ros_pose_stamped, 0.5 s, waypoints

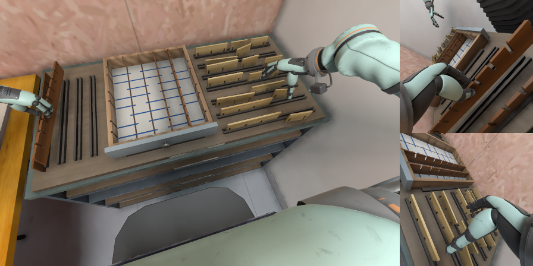R 402 -347 191, 0 0 -100, 91 42 0, 81, tips 13 -10 103, 18 89 104, 3 90 105. L 533 343 114, 5 -3 -100, 9 100 -3, 0, tips 15 -33 104, 20 -45 105, 6 -46 105. Base. Camera 123 -19 588, 42 -15 -89, -27 -96 3
right_pose: {position: {x: 0.4020, y: -0.3465, z: 0.1913}, orientation: {x: -0.539, y: -0.843, z: 0.002, w: 0.000}}
right_gripper: {position: 0.0806}
right_thumb: {thumb_x: 0.0126, thumb_y: -0.0103, thumb_z: 0.1033}
right_index: {index_x: 0.0178, index_y: 0.0890, index_z: 0.1043}
right_middle: {middle_x: 0.0034, middle_y: 0.0896, middle_z: 0.1053}
left_pose: {position: {x: 0.5331, y: 0.3433, z: 0.1140}, orientation: {x: 0.043, y: 0.999, z: -0.015, w: 0.024}}
left_gripper: {position: 0.0000}
left_thumb: {thumb_x: 0.0147, thumb_y: -0.0330, thumb_z: 0.1040}
left_index: {index_x: 0.0200, index_y: -0.0455, index_z: 0.1054}
left_middle: {middle_x: 0.0065, middle_y: -0.0455, middle_z: 0.1053}
base: {forward: 0.0000, left: 0.0000, turn_left: 0.000}

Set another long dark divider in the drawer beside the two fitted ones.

right_pose: {position: {x: 0.4019, y: -0.3468, z: 0.1912}, orientation: {x: -0.539, y: -0.843, z: 0.001, w: 0.000}}
left_pose: {position: {x: 0.5361, y: 0.2791, z: 0.1693}, orientation: {x: 0.043, y: 0.999, z: -0.019, w: 0.026}}
left_thumb: {thumb_x: 0.0176, thumb_y: -0.0605, thumb_z: 0.0891}
left_index: {index_x: 0.0163, index_y: -0.0300, index_z: 0.0980}
left_middle: {middle_x: 0.0044, middle_y: -0.0342, middle_z: 0.0991}
base: {forward: 0.0001, left: 0.0001, turn_left: 0.000}
